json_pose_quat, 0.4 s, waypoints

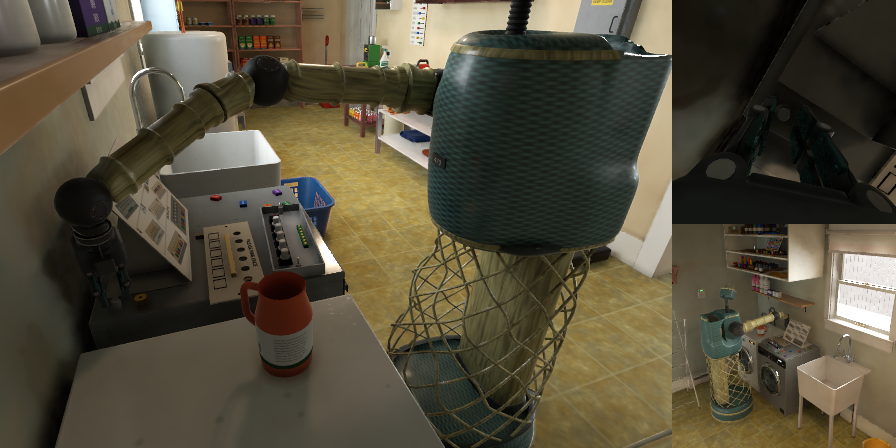R 969 37 50, 7 -20 -98, -95 -31 0, 29. Base. Camera 718 813 573, -26 -84 -47, -96 29 1
{"arm": {"position": [0.969, 0.037, 0.050], "rotation": [0.062, 0.804, -0.585, 0.087], "gripper": 0.029}, "base": [0.000, 0.000, 0.000]}

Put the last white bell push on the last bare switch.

{"arm": {"position": [0.971, 0.034, 0.028], "rotation": [0.062, 0.801, -0.589, 0.086]}}
